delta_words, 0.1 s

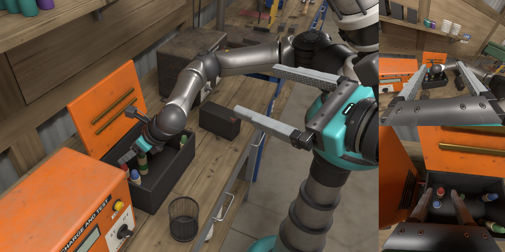R -174 621 629, -58 77 27, 43 1 90, 49. L 105 244 375, -62 18 76, 68 -37 64, 80. Camera 779, 0 63 77, 100 0 0

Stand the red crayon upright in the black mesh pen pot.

R right 0 tipaway 0 L right 0
